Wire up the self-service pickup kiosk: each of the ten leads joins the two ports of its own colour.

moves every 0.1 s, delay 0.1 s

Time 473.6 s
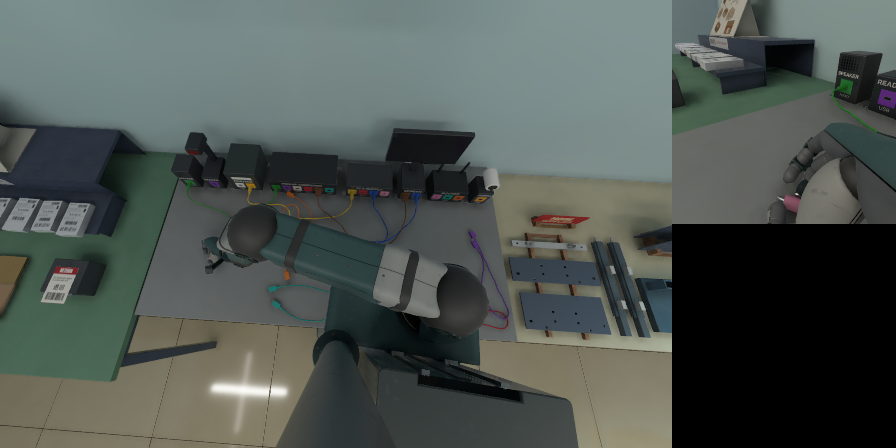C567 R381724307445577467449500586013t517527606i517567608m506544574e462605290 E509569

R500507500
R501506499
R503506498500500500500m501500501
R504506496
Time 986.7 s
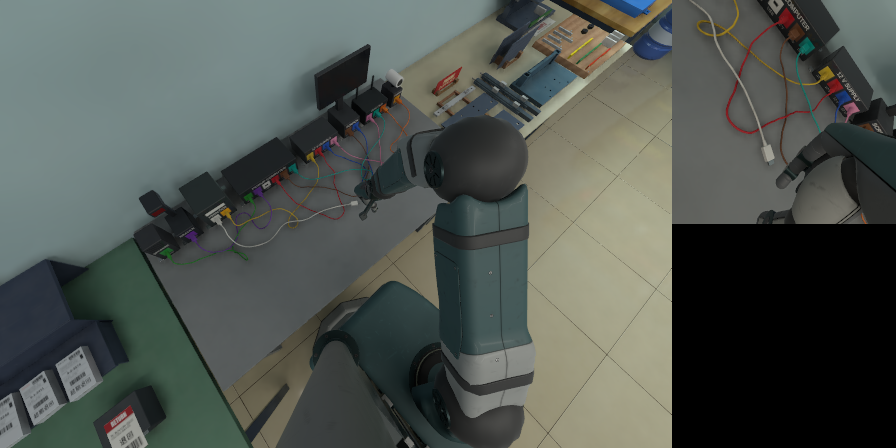C567 R524699347532594486446531578016t515525625i515568625m506543575e533561295 E548569

R495505519508516509500
R495507521509518510500
R495509519508516510500
R496509515507513508500
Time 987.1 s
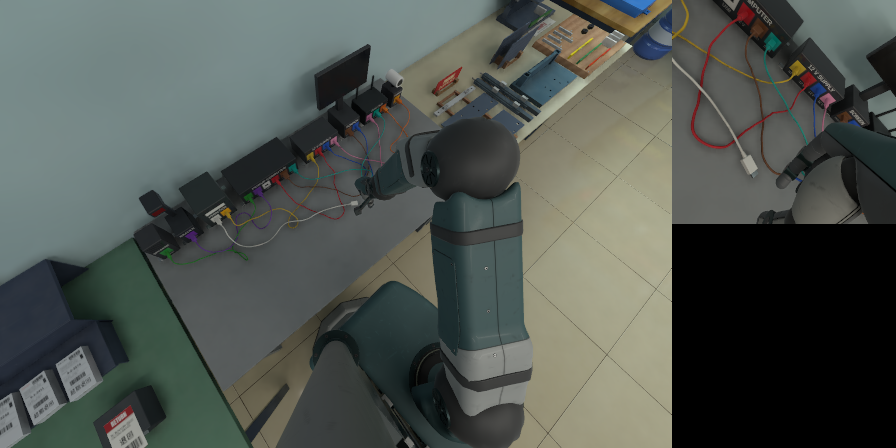C567 R522701354519598490461517590016t515525625i515568625m506543575e534565297 E548569

R498506509505507505500
R499503505503504503500
R498508508503506505500
R497516513505510508500
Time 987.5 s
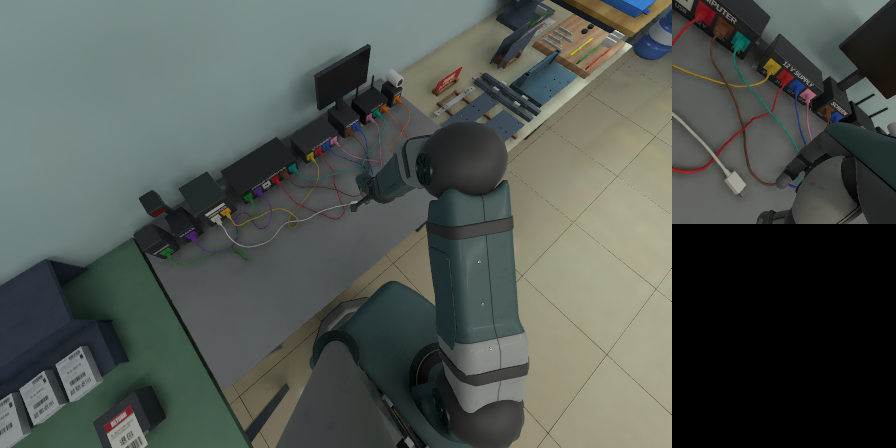C567 R520703359510599495471508595016t515525625i515568625m506543575e534568300 E548569

R498520512505509507500
R499519507504506505500
R499516502
R499512500
